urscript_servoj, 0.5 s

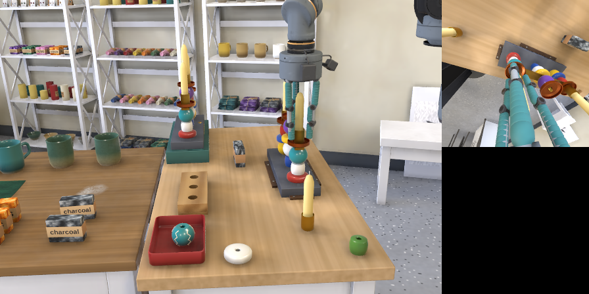R joints -6 -3 40 124 -6 19 -109, 522 66 157, 0 0 -100, 91 41 0, 36. Torso joints 873. Base. Camera -155 914 519, 71 -61 -35, -66 -75 -3
servoj([-0.1125, -0.0497, 0.7028, 2.1605, -0.0982, 0.3250, -1.9006])
rq_move(183)
set_torso([0.873])
set_base([0.000, 0.000, 0.0000])

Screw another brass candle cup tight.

servoj([-0.0687, -0.1146, 0.7053, 2.1542, -0.1010, 0.3304, -2.1392])
rq_move(213)
set_base([0.000, 0.000, 0.0001])
